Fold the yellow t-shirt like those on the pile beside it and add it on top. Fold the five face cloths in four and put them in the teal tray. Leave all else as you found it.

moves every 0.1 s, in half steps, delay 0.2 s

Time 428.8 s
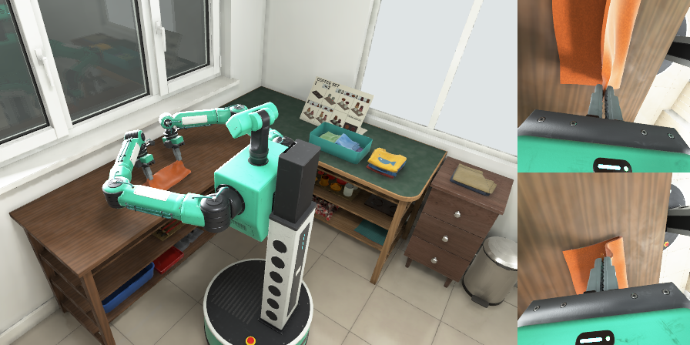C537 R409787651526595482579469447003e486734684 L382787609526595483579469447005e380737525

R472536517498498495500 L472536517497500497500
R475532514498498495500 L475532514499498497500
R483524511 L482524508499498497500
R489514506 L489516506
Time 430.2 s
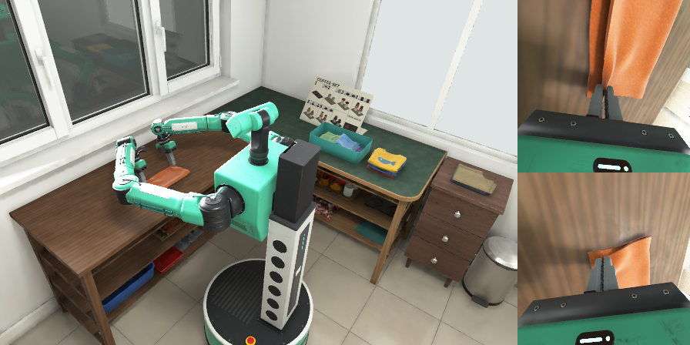C537 R400798657531593480578462449003e476739676 L373798614531593479577462449005e384742536

hold
hold
hold
R503498499
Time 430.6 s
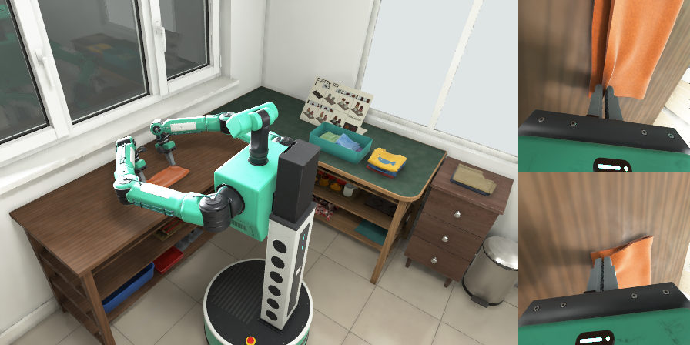C537 R400799657532593479577462449003e476740676 L373799614531593479577462449005e384742536

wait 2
R500496500500500500510 L500496500500500500503
R497496501500500500513 L497496501500500500510
R497496503 L497496501
R497492503499500502500 L496492500502500501500
R495474502501496503500 L493474502503500503500
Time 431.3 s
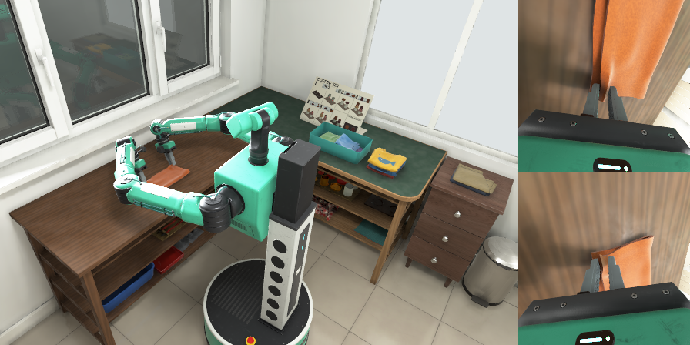C537 R399798658532593479577462449016e475739675 L372798615532593479577462449015e385742537

R493456502502492505504 L494454500
R496454494505484510500 L495450491503500508500e492468486
R500462489505476515503 L498458482506498511503
R503468482506474517500 L499462474508498512500
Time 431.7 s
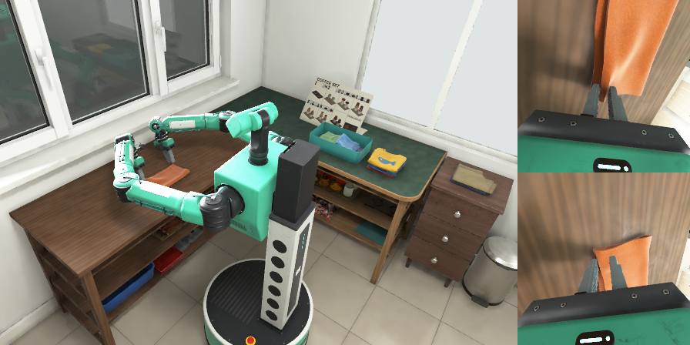C537 R398792658530594482581465452020e476736676 L371792615530593480578464449015e383737535

R505470476506474517504 L501462466508500512500
R506476474506472517500 L502466462508500512500
R504480474506472517504 L503470460508498512500
R504486474507474516500 L503472460508498512500
